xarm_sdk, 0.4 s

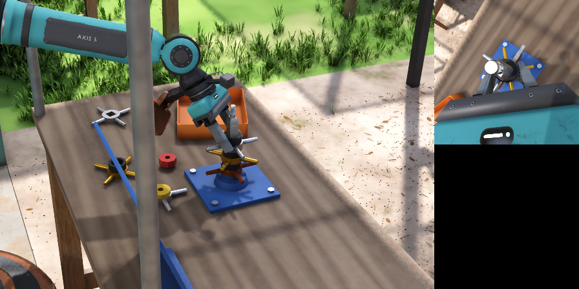R 682 -284 123, 38 -40 -83, -72 -69 0, 47. Camera 103 -1528 951, 34 78 -52, 92 -40 1
arm.set_servo_cartesian([681.5, -284.4, 122.9, -179.9, -33.6, -46.0])
arm.set_gripper_position(366)

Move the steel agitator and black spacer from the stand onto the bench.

arm.set_servo_cartesian([681.6, -284.7, 142.2, -180.0, -33.6, -46.0])
arm.set_gripper_position(272)
